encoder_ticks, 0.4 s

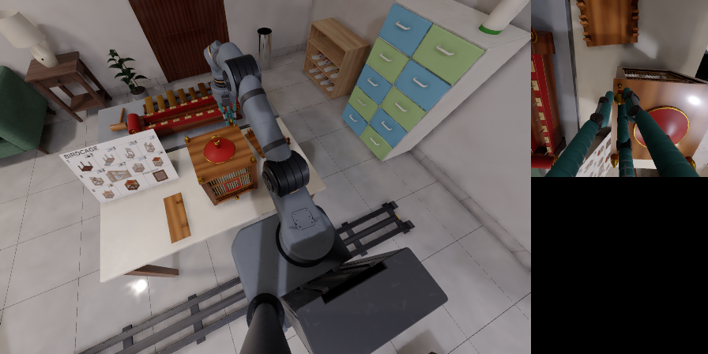R joints 5 -9 55 56 -23 81 -157, 700 16 307, -1 0 -100, -68 -74 0, 24. Torso joints 866. Base. Camera 1 142 963, 45 -20 -87, -41 -91 0
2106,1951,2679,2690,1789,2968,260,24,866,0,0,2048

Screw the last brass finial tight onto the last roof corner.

2111,1953,2680,2690,1789,2967,254,16,866,0,0,2048
